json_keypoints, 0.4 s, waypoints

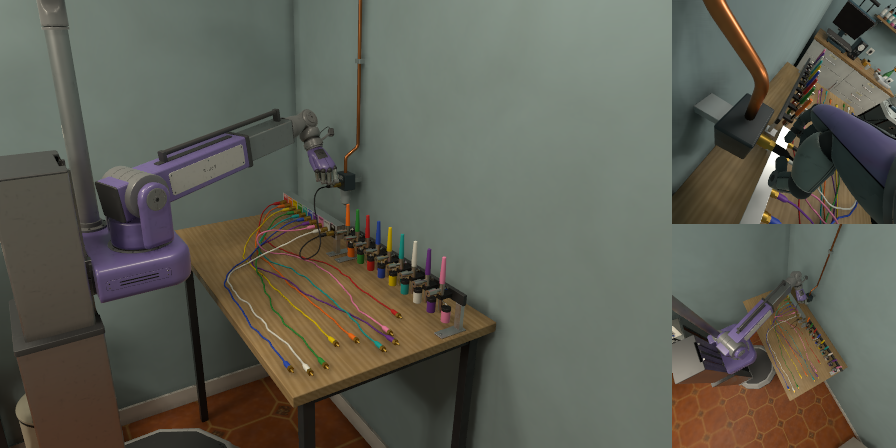R 697 136 207, 14 8 -99, -6 -99 -9, 7, tips 16 28 105, 18 66 105, 7 33 76, -8 29 69, -17 30 61. Base. Camera -190 -1332 742, 49 79 -36, 85 -53 0
{"arm": {"points": [680.3, 125.8, 325.0, 697.8, 149.0, 207.8, 696.3, 122.6, 205.4], "thumb": [16.3, 28.3, 104.8], "index": [17.8, 66.3, 105.3], "middle": [6.9, 33.4, 76.1], "ring": [-8.1, 29.2, 69.3], "little": [-17.2, 30.1, 60.8]}, "base": [0.0, 0.0, 0.000]}

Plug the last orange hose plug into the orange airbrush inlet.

{"arm": {"points": [634.3, 65.4, 349.3, 653.5, 86.4, 232.0, 649.0, 61.4, 229.6], "thumb": [17.0, 29.9, 104.3], "index": [17.5, 66.0, 105.1], "middle": [6.0, 35.4, 82.8], "ring": [-8.1, 31.2, 76.3], "little": [-17.2, 32.1, 69.8]}, "base": [0.3, 0.0, 0.000]}
